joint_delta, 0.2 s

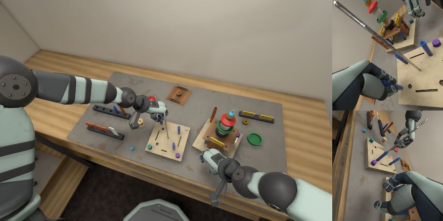R joints 130 55 45 139 35 13 -61, 390 -144 93, 0 0 -100, 71 71 0, 32, tips 13 17 105, 20 62 105, 5 62 105, -8 34 55. L joints 137 5 7 106 -22 -8 -47, 513 81 108, 0 -1 -100, -58 82 -1, 3, tips 13 -28 104, 20 -43 106, 4 -46 105, -8 -37 47. Torso joints 680. Base. Camera 219 -87 675, 50 23 -83, 32 -94 -7

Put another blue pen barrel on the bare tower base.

R500500500500500500500501t500500500i500499500m500500500r500500500 L485492505510502526498497t500490497i500499499m500505498r500500500
